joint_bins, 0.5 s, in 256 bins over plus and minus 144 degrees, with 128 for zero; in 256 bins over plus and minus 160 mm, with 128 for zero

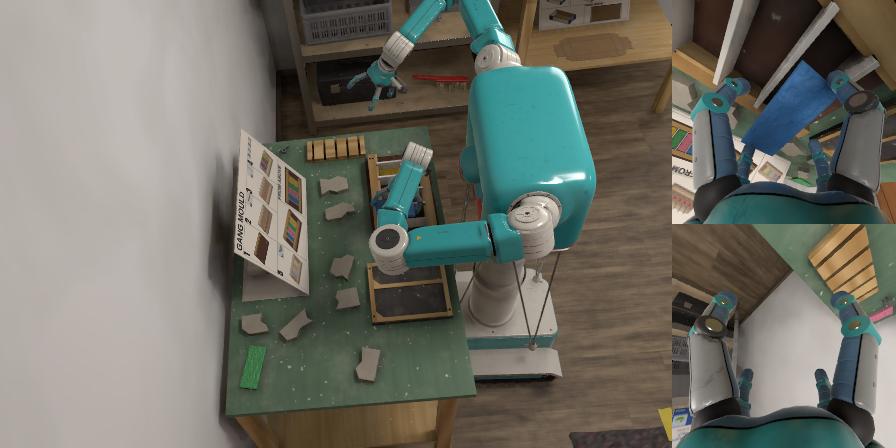R joints 45 98 -47 135 67 -72 56, 398 -414 142, 43 -16 -89, 90 8 42, 123, tips 0 -68 124, 68 0 124, 0 68 123, -68 0 124. L joints 80 18 -77 115 -116 98 -74, 339 -3 72, 28 3 -96, -96 7 -28, 114, tips 0 64 123, 54 0 124, 0 -64 123, -54 0 124. Torso joints 444. Base. Camera 348 1031 1509, 9 -56 -82, -99 -1 -11

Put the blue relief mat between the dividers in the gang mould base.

128 128 128 128 128 128 128 247 128 128 128 128 128 128 128 128 128 128 128 128 128 128 128 128 128 128 128 201 128 128 128 128 128 128 128 128 128 128 128 128 128 128 128 128
